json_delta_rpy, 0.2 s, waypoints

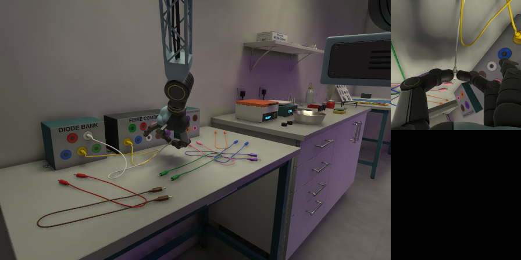R 719 76 59, 46 -30 -84, 88 24 40, 4, tips 0 -17 158, 30 103 172, 0 11 161, -30 103 172. Camera 67 702 330, 62 -74 -24, -76 -65 2

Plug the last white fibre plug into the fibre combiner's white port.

{"arm": {"position": {"x": 13.4, "y": -2.2, "z": 5.3}, "rotation": {"roll": 1.6, "pitch": -6.3, "yaw": 14.4}, "grip": 0.00, "thumb": {"thumb_x": 0.0, "thumb_y": 13.0, "thumb_z": -8.0}, "index": {"index_x": 0.0, "index_y": 1.9, "index_z": -1.1}, "middle": {"middle_x": 0.0, "middle_y": -20.0, "middle_z": -13.0}, "ring": {"ring_x": 0.0, "ring_y": 1.9, "ring_z": -1.0}}}
